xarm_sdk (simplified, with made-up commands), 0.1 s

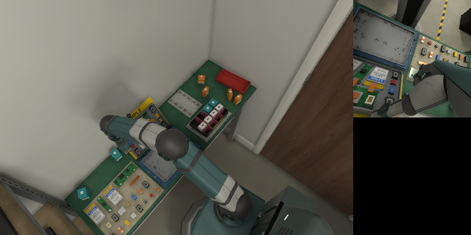R 645 -5 994, 51 -30 -80, -70 40 -60, 65, tips 51 -14 118, 23 65 96, 5 67 101. Base. Camera 95 240 2134, 31 -38 -87, -82 -57 -5
arm.set_servo_cartesian([644.8, -5.4, 994.2, -143.5, -0.3, -119.8])
arm.set_gripper_position(577)
arm.move_thumb(51.3, -14.1, 118.0)
arm.move_index(22.9, 64.9, 96.1)
arm.move_middle(4.9, 67.1, 101.1)
base.move(0.0, 0.0, 0.0)

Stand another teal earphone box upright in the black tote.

arm.set_servo_cartesian([675.7, 35.3, 961.2, -142.9, 0.0, -102.3])
arm.move_thumb(32.3, -14.1, 122.0)
arm.move_index(22.9, 64.6, 95.5)
arm.move_middle(4.9, 67.2, 101.2)
